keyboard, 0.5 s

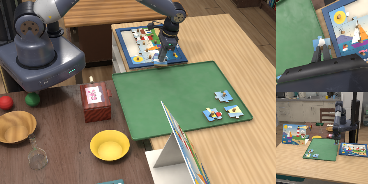R 134 926 1281, -20 98 -3, -17 0 99, 11. Base. Camera 1011, 2 66 75, 100 -3 0

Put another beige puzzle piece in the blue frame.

> a54 f1 w63 e36 x11
